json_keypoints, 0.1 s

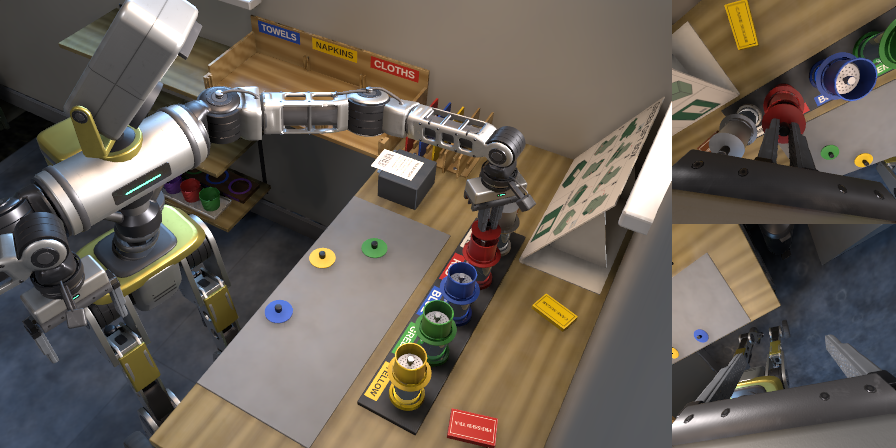R 287 -227 349, 0 0 -100, 0 -100 0, 110. L 512 534 193, 0 0 -100, -47 -88 0, 14. Base. Camera 994 -350 1209, -50 47 -73, 69 72 -2
{"right": {"points": [287.3, -227.3, 468.5, 287.3, -162.3, 348.5, 287.3, -292.3, 348.5]}, "left": {"points": [512.3, 533.8, 312.7, 503.8, 518.7, 192.8, 519.9, 549.0, 192.7]}, "base": [0.0, 0.0, 0.000]}

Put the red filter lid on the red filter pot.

{"right": {"points": [287.4, -227.5, 468.3, 287.4, -162.5, 348.3, 287.4, -292.5, 348.3]}, "left": {"points": [513.0, 533.4, 309.9, 505.7, 520.3, 189.9, 519.6, 546.4, 189.9]}, "base": [-0.1, 0.0, 0.000]}
